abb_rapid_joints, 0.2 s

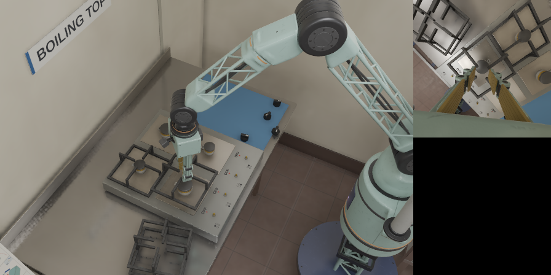R joints -26 38 101 0 42 -19, 728 340 1015, 0 0 -100, 71 -70 0, 42. Torso joints 161. Camera 269 1171 2376, 26 -57 -78, -89 -45 3
MoveAbsJ [-26.0,37.6,100.9,0.0,41.6,-19.3], vmax, fine, tool0;
g_MoveTo 42.1;
Set_torso [160.5];

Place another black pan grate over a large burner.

MoveAbsJ [-26.0,39.2,102.0,0.1,38.6,-19.3], vmax, fine, tool0;
g_MoveTo 29.4;
